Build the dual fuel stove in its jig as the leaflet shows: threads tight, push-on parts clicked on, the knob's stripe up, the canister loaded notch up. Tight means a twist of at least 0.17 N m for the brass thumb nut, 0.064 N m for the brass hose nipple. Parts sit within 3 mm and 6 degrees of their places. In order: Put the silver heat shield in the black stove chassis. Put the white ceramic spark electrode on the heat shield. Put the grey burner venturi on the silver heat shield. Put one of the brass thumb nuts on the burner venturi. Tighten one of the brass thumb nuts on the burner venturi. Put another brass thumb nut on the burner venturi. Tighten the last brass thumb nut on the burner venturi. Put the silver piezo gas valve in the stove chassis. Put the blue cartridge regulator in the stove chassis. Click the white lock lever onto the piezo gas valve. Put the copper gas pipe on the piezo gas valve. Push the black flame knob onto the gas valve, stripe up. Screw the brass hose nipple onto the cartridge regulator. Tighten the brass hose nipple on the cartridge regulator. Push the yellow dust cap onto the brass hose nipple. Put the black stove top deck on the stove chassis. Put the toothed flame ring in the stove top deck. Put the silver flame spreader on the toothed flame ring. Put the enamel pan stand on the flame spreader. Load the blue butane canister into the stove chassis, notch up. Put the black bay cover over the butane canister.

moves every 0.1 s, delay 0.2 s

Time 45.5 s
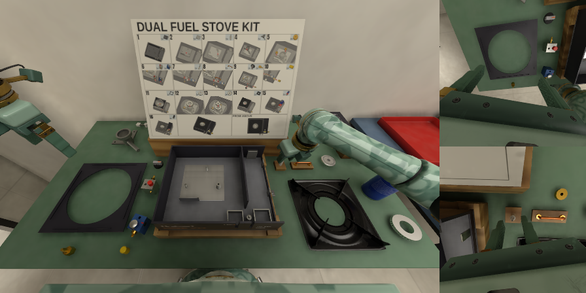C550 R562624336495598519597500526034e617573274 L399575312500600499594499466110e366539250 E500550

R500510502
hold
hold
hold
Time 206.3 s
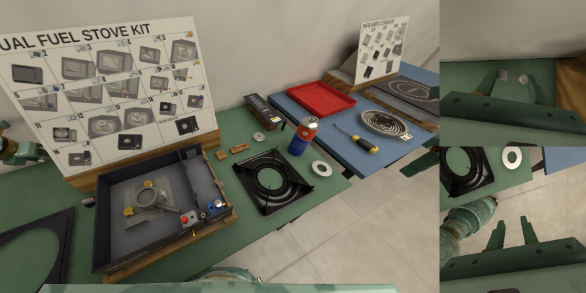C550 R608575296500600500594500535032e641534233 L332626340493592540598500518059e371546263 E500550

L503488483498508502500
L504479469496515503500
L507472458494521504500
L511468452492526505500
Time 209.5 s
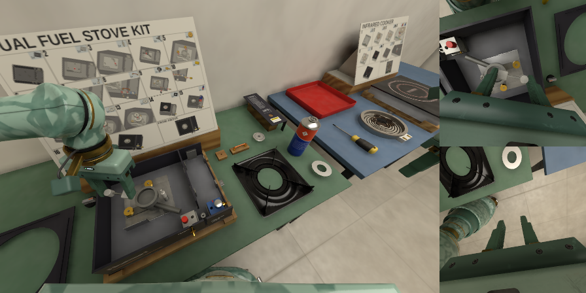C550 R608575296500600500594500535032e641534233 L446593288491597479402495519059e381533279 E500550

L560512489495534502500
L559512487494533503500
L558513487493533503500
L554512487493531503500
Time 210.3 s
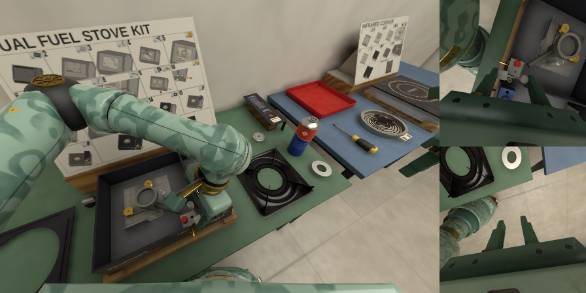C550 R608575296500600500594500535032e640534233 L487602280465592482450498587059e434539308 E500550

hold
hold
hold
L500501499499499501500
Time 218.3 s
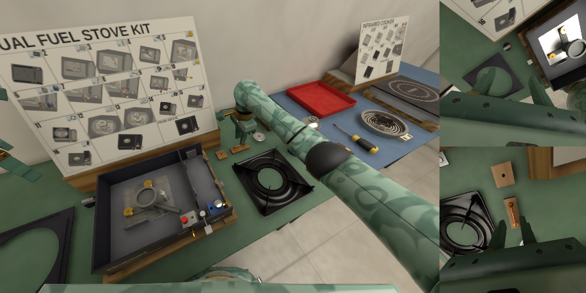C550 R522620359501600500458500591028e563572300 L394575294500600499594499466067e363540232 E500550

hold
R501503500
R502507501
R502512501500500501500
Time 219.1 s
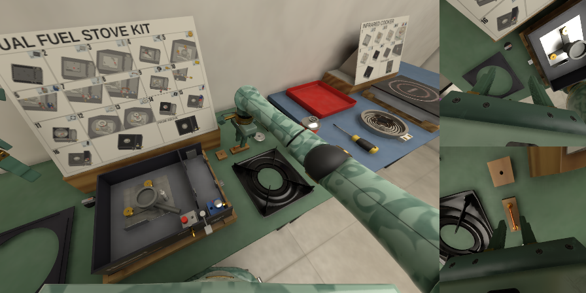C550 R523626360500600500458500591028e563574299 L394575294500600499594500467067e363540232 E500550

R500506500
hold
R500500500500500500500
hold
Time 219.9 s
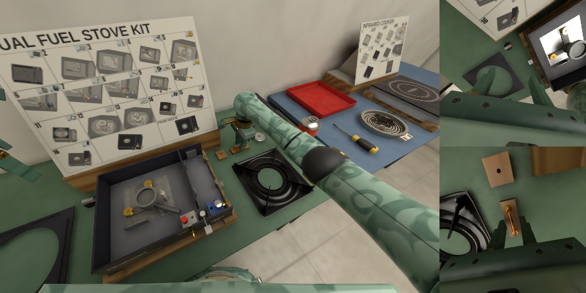C550 R523630360500600500458500591028e562575299 L394575294500600499594500467067e363540232 E500550

hold
hold
hold
R500498500
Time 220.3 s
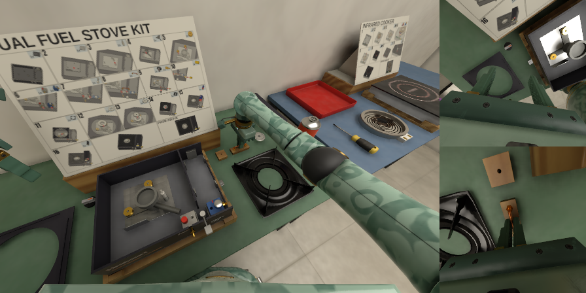C550 R523630360500600499458500591005e562575299 L394575294500600499594500467067e363540232 E500550

R500494500
R500490500
R500486500
R500483499
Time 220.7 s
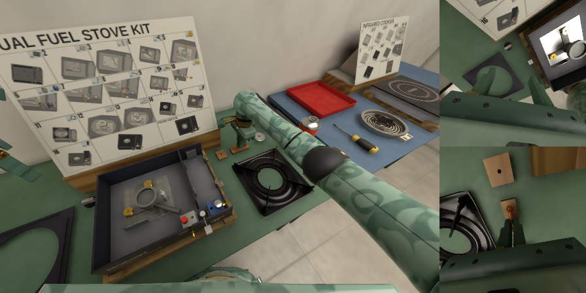C550 R523629360500600500458500591005e562575299 L394575294500600499594500467067e363540232 E500550

R501484499
R501488499
R500493500
hold
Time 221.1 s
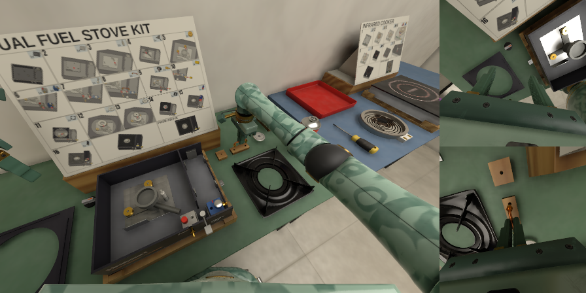C550 R523623360500600500458500591005e563573300 L394575294500600499594500467067e363540232 E500550

hold
hold
R499492495
R496484489
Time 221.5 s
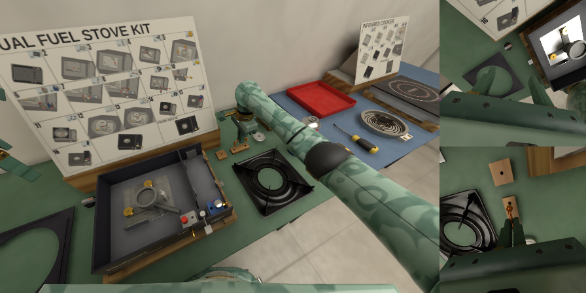C550 R523622360500600499458500591005e563572300 L394575294500600499594500467067e363540232 E500550

R492472482
R488461476
R486453471
R485451468e518466512
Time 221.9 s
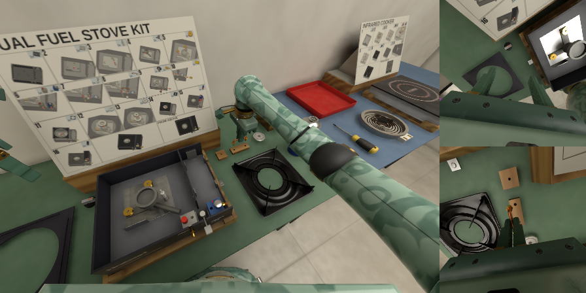C550 R520613354500600500458500591005e566573300 L394575294500600499594500467067e363540232 E500550

R484452465e518458513
R483456462
R479466456
R477477451
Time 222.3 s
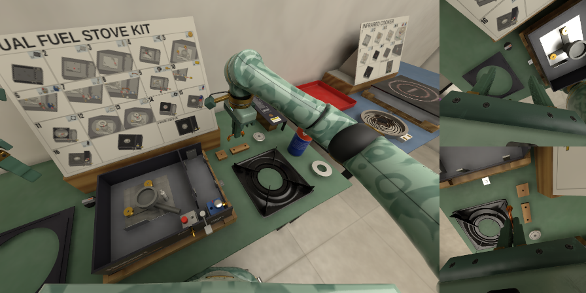C550 R514594341500600501458499591005e573561304 L394575294500600499594500467067e363540232 E500550

R475487446
R474494444e490490503
R473498442e484494503
R473499442e479493503
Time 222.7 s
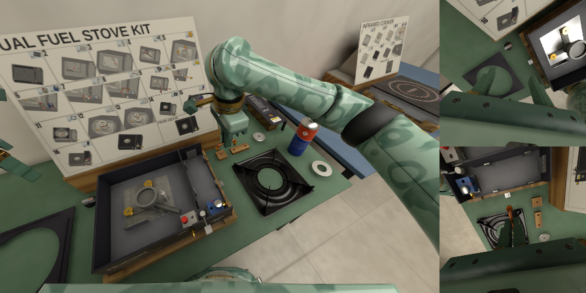C550 R505585321500600500458500591005e574550306 L394575294500600499594500467067e363540232 E500550

R473501443499501500500
R474503444
R477512451
R481522460e475517497
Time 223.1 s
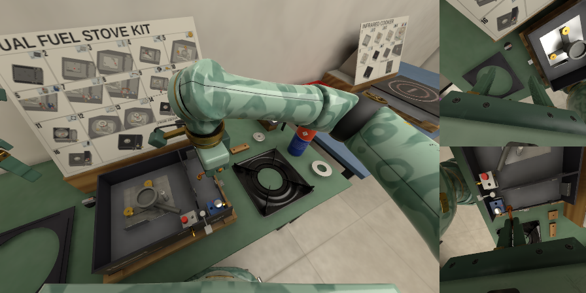C550 R494586297501600500459500591005e565547308 L394575294500600499594500467067e363540232 E500550

R488533475e485532494
R495539488
R500535497
R501525501
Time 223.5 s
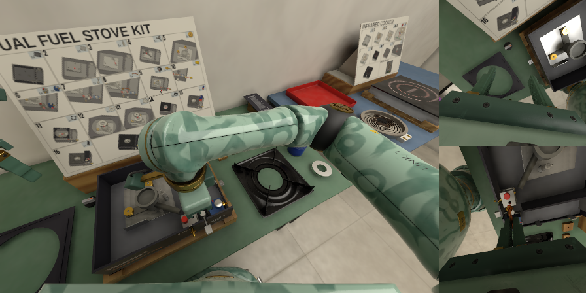C550 R487596284501600499459501591005e555552307 L394575294500600499594500467067e363540232 E500550

R501512501
hold
hold
hold
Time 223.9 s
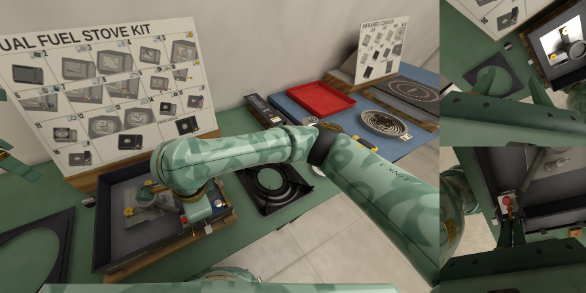C550 R487605284500600499459501591005e556562304 L394575294500600499594500467067e363540232 E500550

R504501501
R507502502499501500500
R506502501
R502502500
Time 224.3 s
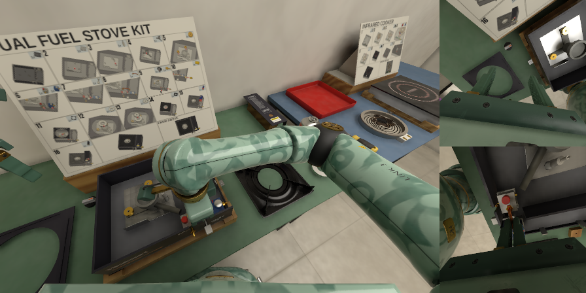C550 R489606284500600499459501591005e558562304 L394575294500600499594500467067e363540232 E500550

R500505500
R500507500
R500507500
R501506500e499508497
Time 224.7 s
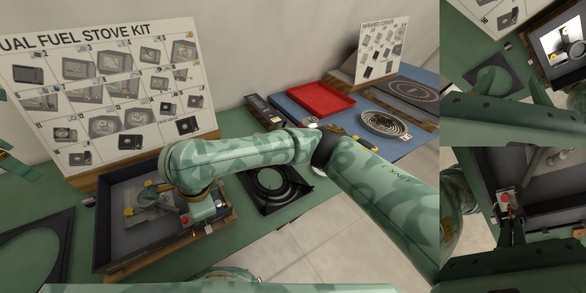C550 R489607284500600498459502591005e558563304 L394575294500600499594500467067e363540232 E500550

R500504499e499507498
R500502499e499504499
hold
hold
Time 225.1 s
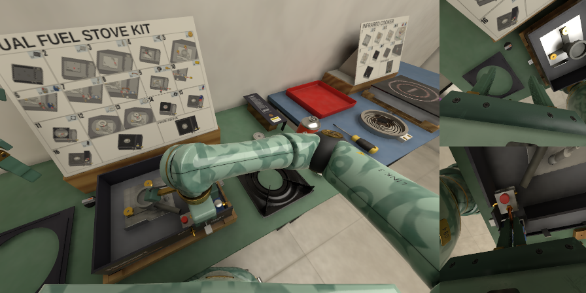C550 R489609284500600498460502591005e559566303 L394575294500600499594500467067e363540232 E500550

R501500500500500500510
R500499500500500500509
R500494500
R500488499
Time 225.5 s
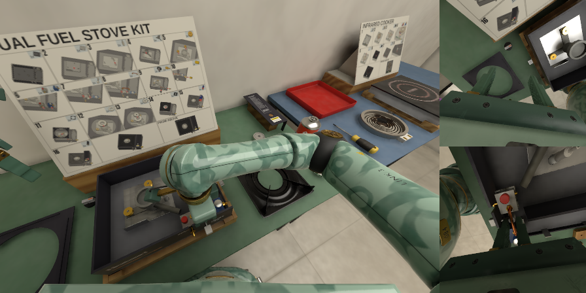C550 R489609284501600499460501591014e558566303 L394575294500600499594500467067e363540232 E500550

R500480499
R500476500
R500478500
R500485499
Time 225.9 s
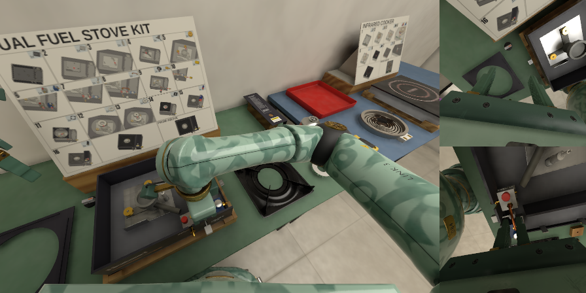C550 R489603284500600499460501591014e558562304 L394575294500600499594500467067e363540232 E500550

R500492499
hold
hold
hold
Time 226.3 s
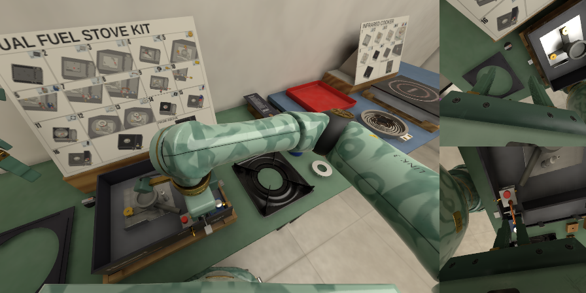C550 R489598284501600499460501591014e557555306 L394575294500600499594500467067e363540232 E500550

R508498504500503500500e508501500
R518496509500507500500e520499500
R532493517500512500500e536494501
R544491522500517500500e549489499
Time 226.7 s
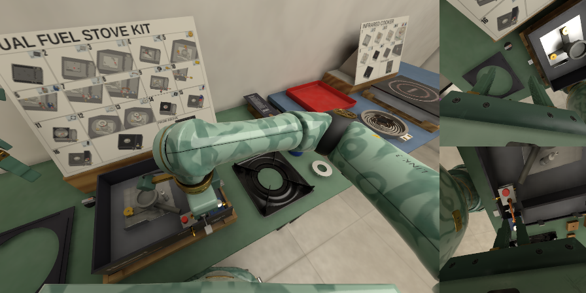C550 R491598285501600499462501593014e559555306 L394575294500600499594500467067e364540232 E500550

R553490525500521499500e558487495
R557488526500522499500e562485489
R560488524500523499500e562485483
R561487522500524499500e561485477
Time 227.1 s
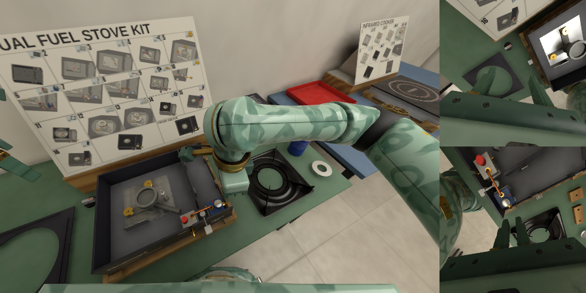C550 R510594295500600499486501599014e577552305 L394575294500600499594500467067e363540232 E500550

R561488519500524499500e557486472
R561488516500524499500e553486468
R562488511500524499500e551486463
R564487507501525499500e549486457
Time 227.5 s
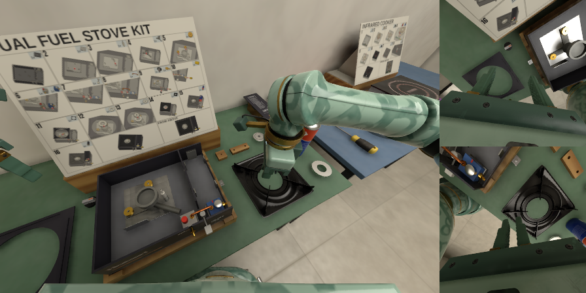C550 R535589304500600499521501598014e603546296 L394575294500600499594500467067e363540232 E500550

R564486502501525499500e545487452
R563486497500525499500
R563487493500525499500
R563488489500524499500 L500500499
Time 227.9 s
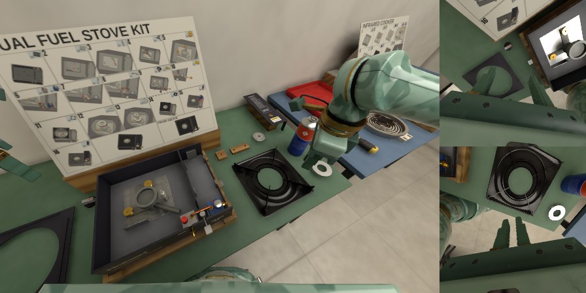C550 R561584306500600499554500584014e624541279 L394575294500600499594500467067e363540232 E500550

R563488486500524499500
R561488483500524499500
R559488481500523499500
R553489481500521500500
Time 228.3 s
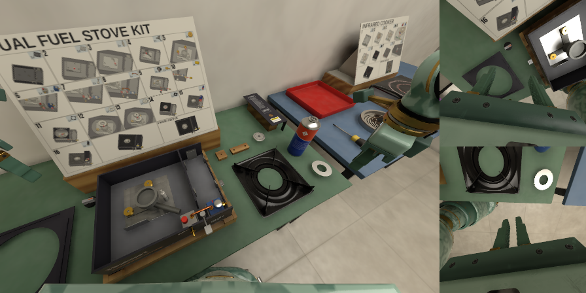C550 R587579302500600500579500561014e637537255 L394575294500600499594500467067e363540232 E500550

R541492485499516500500
R527495490499511499500
R514497496
R504499499500502499500
